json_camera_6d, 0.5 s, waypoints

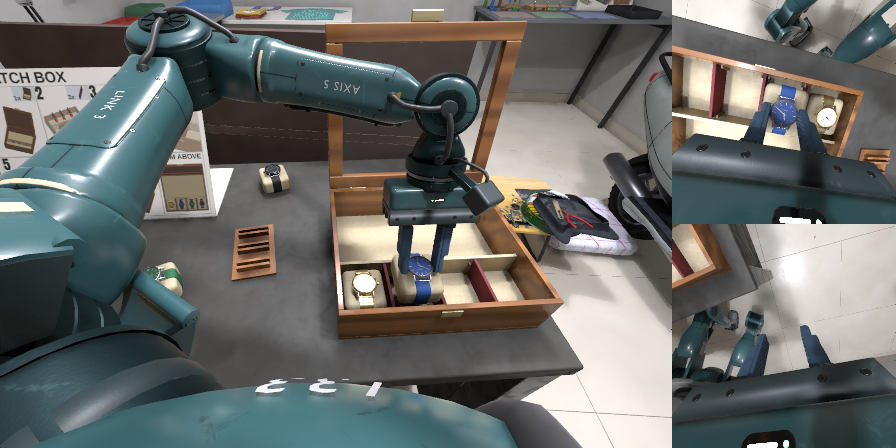R 416 102 229, 1 71 70, 100 2 -4, 45. L 120 55 405, 2 88 47, -100 4 -4, 37. Base. Head 32 45. Camera 435, 0 -71 -70
{"right": {"position": [0.416, 0.102, 0.229], "rotation": [0.048, -0.699, 0.714, 0.999, 0.025, -0.043], "gripper": 0.045}, "left": {"position": [0.120, 0.055, 0.405], "rotation": [0.054, 0.465, -0.884, -0.998, 0.039, -0.040], "gripper": 0.037}, "base": [0.000, 0.000, 0.000], "head": [0.550, 0.780]}

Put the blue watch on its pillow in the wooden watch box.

{"right": {"position": [0.416, 0.102, 0.229], "rotation": [0.048, -0.699, 0.714, 0.999, 0.025, -0.043], "gripper": 0.045}, "left": {"position": [0.120, 0.065, 0.415], "rotation": [0.054, 0.465, -0.884, -0.998, 0.040, -0.040], "gripper": 0.031}, "base": [0.000, 0.000, 0.000], "head": [0.550, 0.780]}
